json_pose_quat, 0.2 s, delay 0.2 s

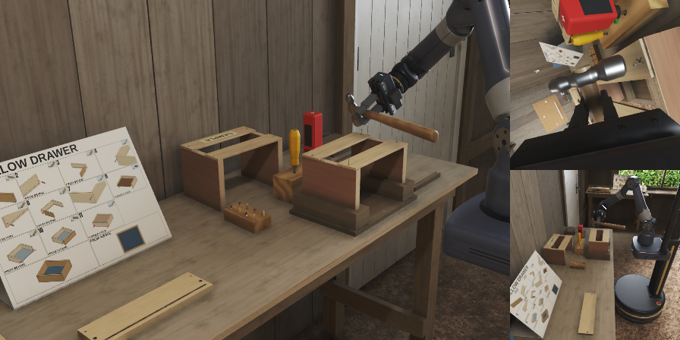R 502 -18 239, 20 85 -49, -11 -48 -87, 24. Base. Camera -401 1343 714, 65 -67 -36, -73 -68 -3
{"arm": {"position": [0.502, -0.018, 0.239], "rotation": [0.499, -0.859, 0.098, -0.061], "gripper": 0.024}, "base": [0.000, 0.000, 0.000]}

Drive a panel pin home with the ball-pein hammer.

{"arm": {"position": [0.505, -0.037, 0.252], "rotation": [0.619, -0.772, 0.112, -0.095], "gripper": 0.001}}
